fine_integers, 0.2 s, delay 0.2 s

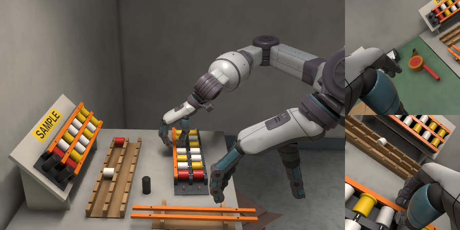R 696 -261 54, 3 0 -100, 100 5 3, 13, tips 21 41 153, 34 73 155, 9 75 154. L 520 398 335, 0 0 -100, -100 0 0, 119, tips 22 14 152, 30 -130 154, 6 -130 154. Base. Camera 654 929 726, 4 -91 -42, -100 -4 0
69629,-26102,5366,21479,22644,331,1292,2147,4074,15306,3350,7343,15456,908,7467,15443,52020,39787,33462,22202,-22205,-9,11900,2153,1361,15192,2990,-12963,15358,580,-13014,15448,0,0,0

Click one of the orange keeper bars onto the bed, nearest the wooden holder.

69639,-26110,6612,21478,22642,332,1450,2155,4048,15310,3353,7490,15458,905,7468,15443,52018,39796,33463,22202,-22206,-9,11900,2153,1361,15192,2991,-12959,15360,582,-13011,15448,11,-13,2
